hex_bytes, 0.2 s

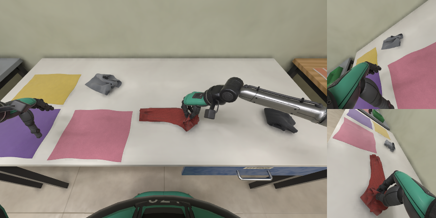R 110 480 338, 1 100 -1, -82 1 57, 1, tips 16 37 125, 21 52 126, 7 53 126, -13 47 121, -27 49 109. L -438 420 272, 1 100 0, 18 0 -98, 96, tips 15 12 123, 21 -106 124, 4 -106 125, -12 -107 122, -28 -105 102. Base. Head 0 49. Camera 1358, 0 79 61, 100 0 0

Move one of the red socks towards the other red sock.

7F28CE8407FA80A73EFFF800800800800800800800800800800800800800800800800800800800800800000800800800800800800800800800800800800800800800800800800800800
